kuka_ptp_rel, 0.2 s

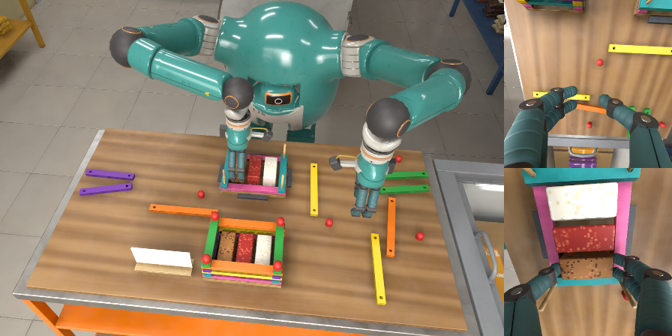R joints 134 50 -88 104 110 -83 73, 454 -32 59, 0 0 -100, 99 13 0, 71, tips 0 -47 146, 12 42 147, -12 42 147. L joints 130 70 -82 76 -73 102 -137, 581 271 152, 1 0 -100, -99 -12 -1, 31, tips 0 24 145, 12 -23 146, -12 -24 147. Torso joints 376. Base. Camera 1143 159 839, -65 -15 -74, -23 97 0

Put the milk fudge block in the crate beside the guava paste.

R: PTP_REL {A1 -0.13, A2 -0.10, A3 -0.05, A4 -0.03, A5 -0.13, A6 0.10, A7 0.03}
R: GRIP(56.5)
R: SET_thumb({thumb_x 0.0, thumb_y -1.5, thumb_z 0.1})
R: SET_middle({middle_x 0.0, middle_y 1.2, middle_z 0.1})
L: PTP_REL {A1 -0.01, A2 -0.04, A3 -0.01, A4 -0.08, A5 -0.01, A6 0.00, A7 -0.04}
L: GRIP(30.6)
